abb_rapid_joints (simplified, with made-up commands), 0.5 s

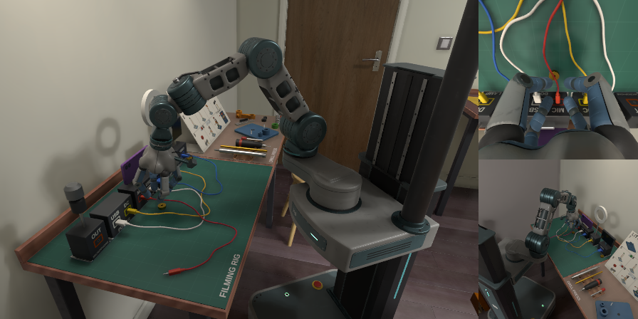R joints 80 -82 28 94 10 48 -18, 548 -192 873, 17 -11 -98, 97 22 14, 36, tips 0 -28 158, 28 0 157, 0 28 157, -28 0 157. Torso joints 522. Base. Camera 551 588 1361, -29 -84 -46, -95 32 0
MoveAbsJ [80.3,-82.3,27.9,94.1,10.3,47.9,-18.3], v10, fine, tool0;
g_MoveTo 36.5;
Set_thumb [0.0,-27.7,157.7];
Set_index [27.8,0.0,157.3];
Set_middle [0.0,27.8,157.4];
Set_ring [-27.8,0.0,157.5];
Set_torso [522.3];
Set_base [0.0,0.0,0.0];

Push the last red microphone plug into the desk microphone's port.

MoveAbsJ [79.6,-81.2,27.2,93.1,8.9,51.1,-18.0], v20, fine, tool0;
g_MoveTo 35.0;
Set_thumb [0.0,-27.7,157.9];
Set_index [27.2,0.0,157.4];
Set_middle [0.0,27.4,157.5];
Set_ring [-27.4,0.0,157.5];
Set_base [0.1,0.0,0.0];
